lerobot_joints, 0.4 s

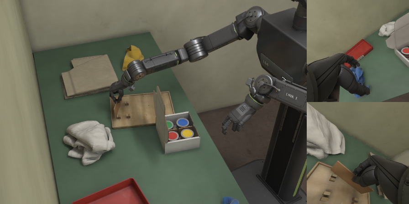R joints 42 32 -25 56 18 -60 44, 648 -424 79, 1 4 -100, 80 -60 -1, 0, tips 13 33 104, 20 44 106, 5 44 105, -8 34 49, -18 34 44. L joints 117 56 -112 138 64 -71 89, 431 149 314, -3 -8 -100, -100 -1 3, 62, tips 13 -1 105, 20 -74 106, 5 -78 105, -9 -33 56, -18 -33 50. Torso joints 801. Base. Camera 1160 945 1371, -34 -66 -67, -89 46 0
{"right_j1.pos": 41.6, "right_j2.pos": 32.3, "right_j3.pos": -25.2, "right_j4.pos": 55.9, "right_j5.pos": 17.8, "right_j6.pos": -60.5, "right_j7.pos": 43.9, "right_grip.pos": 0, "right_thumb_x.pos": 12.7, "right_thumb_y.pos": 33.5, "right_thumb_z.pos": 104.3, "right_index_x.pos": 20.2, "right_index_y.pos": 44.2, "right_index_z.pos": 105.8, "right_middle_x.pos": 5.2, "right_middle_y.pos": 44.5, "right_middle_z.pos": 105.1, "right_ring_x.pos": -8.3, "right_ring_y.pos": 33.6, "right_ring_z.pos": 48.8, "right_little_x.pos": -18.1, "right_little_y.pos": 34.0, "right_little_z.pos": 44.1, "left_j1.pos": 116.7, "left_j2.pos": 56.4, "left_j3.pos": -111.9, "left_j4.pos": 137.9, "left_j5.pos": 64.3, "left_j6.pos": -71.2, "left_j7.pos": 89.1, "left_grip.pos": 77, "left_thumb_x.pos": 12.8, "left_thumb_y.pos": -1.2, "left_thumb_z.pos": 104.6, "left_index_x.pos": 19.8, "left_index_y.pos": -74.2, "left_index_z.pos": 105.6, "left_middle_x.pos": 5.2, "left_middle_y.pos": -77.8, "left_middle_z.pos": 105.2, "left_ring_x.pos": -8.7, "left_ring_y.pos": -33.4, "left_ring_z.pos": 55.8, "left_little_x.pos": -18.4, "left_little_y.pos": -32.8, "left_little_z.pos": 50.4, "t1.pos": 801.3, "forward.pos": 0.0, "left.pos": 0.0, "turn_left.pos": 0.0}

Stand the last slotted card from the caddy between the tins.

{"right_j1.pos": 30.0, "right_j2.pos": 43.4, "right_j3.pos": -12.9, "right_j4.pos": 76.4, "right_j5.pos": 40.2, "right_j6.pos": -66.8, "right_j7.pos": 44.1, "right_grip.pos": 0, "right_thumb_x.pos": 14.6, "right_thumb_y.pos": 45.6, "right_thumb_z.pos": 99.6, "right_index_x.pos": 18.5, "right_index_y.pos": 37.7, "right_index_z.pos": 103.3, "right_middle_x.pos": 4.7, "right_middle_y.pos": 39.1, "right_middle_z.pos": 102.3, "right_ring_x.pos": -8.3, "right_ring_y.pos": 34.6, "right_ring_z.pos": 48.0, "right_little_x.pos": -17.8, "right_little_y.pos": 34.1, "right_little_z.pos": 43.9, "left_j1.pos": 105.2, "left_j2.pos": 52.6, "left_j3.pos": -109.2, "left_j4.pos": 134.0, "left_j5.pos": 59.9, "left_j6.pos": -56.1, "left_j7.pos": 102.0, "left_grip.pos": 33, "left_thumb_x.pos": 12.8, "left_thumb_y.pos": -19.8, "left_thumb_z.pos": 104.6, "left_index_x.pos": 19.8, "left_index_y.pos": -55.4, "left_index_z.pos": 105.6, "left_middle_x.pos": 5.2, "left_middle_y.pos": -58.4, "left_middle_z.pos": 105.3, "left_ring_x.pos": -8.7, "left_ring_y.pos": -33.5, "left_ring_z.pos": 56.2, "left_little_x.pos": -18.1, "left_little_y.pos": -32.8, "left_little_z.pos": 50.3, "t1.pos": 802.5, "forward.pos": 0.0, "left.pos": 0.0, "turn_left.pos": 0.0}
